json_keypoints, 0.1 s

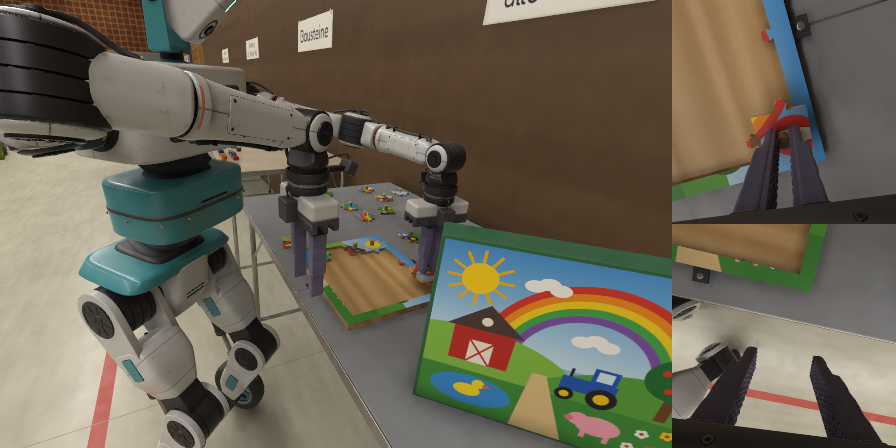R 412 -90 128, 0 0 -100, 79 -62 0, 58. L 596 166 63, 0 0 -100, 77 64 0, 12. Base. Camera 639 -542 458, -33 85 -40, 92 38 4
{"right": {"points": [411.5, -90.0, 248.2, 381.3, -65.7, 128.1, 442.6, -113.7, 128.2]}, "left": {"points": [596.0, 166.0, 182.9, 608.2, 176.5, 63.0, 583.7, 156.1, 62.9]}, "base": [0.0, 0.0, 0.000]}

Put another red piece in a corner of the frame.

{"right": {"points": [411.6, -90.0, 248.3, 381.3, -65.6, 128.3, 442.6, -113.6, 128.3]}, "left": {"points": [594.9, 154.5, 177.6, 601.9, 161.5, 57.6, 587.5, 147.2, 57.6]}, "base": [0.1, 0.0, 0.000]}
